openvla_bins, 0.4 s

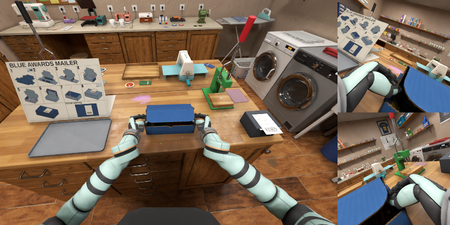R 110 22 599, -65 -23 73, 71 -52 47, 6, tips 15 31 105, 16 50 107, 4 48 107. L -103 26 595, 61 -25 75, 75 49 -45, 7, tips 13 -28 105, 17 -49 106, 5 -48 107. Base. Head 0 42. Camera 540, 0 -69 -73

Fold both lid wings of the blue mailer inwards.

128 128 128 128 128 128 26 127 106 138 128 145 135 128 138 132 128 128 128 128 128 128 32 126 150 138 129 112 135 129 117 132 128 128 128 128 128
